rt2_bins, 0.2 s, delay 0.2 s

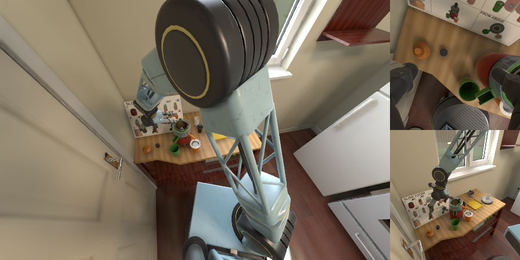R 472 551 271, 26 19 -95, 64 -77 2, 114, tips 0 -69 176, 30 124 157, 0 68 178, -30 124 157. Camera 12 216 919, 59 10 -80, 17 -99 0

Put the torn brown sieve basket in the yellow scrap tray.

0 145 95 128 128 128 110 61 128 128 128 128 128 128 128 128 128 128 128 128
